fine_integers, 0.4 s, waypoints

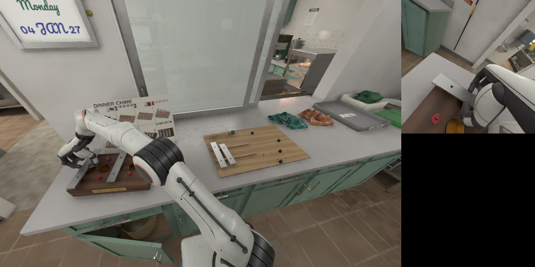R 548 611 1004, -4 -1 -100, 13 99 -2, 17, tips 24 39 155, 24 92 156, 9 64 89, -15 61 79, -31 59 72. Base. Camera 25 141 1563, 75 -17 -64, -21 -98 0
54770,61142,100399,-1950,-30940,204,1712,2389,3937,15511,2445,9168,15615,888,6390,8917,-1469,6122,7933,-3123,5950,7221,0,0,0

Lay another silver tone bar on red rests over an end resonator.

54752,61095,99608,-1952,-30952,195,180,2557,6235,14424,2830,6998,14527,890,6335,8944,-1506,6172,7893,-3038,5908,7262,-2,0,0
